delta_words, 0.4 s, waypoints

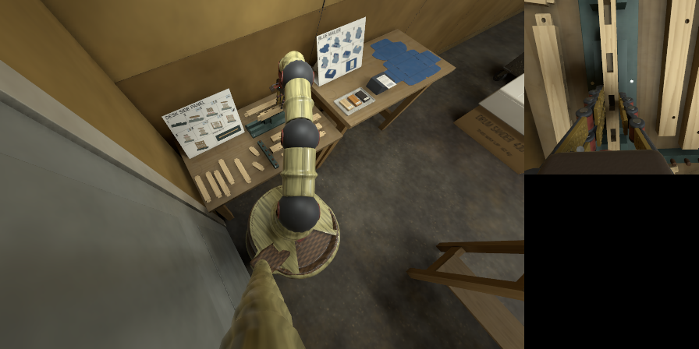R 128 911 896, 0 100 0, 51 1 -86, 20. Base. Camera 1041, 0 92 39, 100 0 0

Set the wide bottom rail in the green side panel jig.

R down 10 tipaway 0 close 10
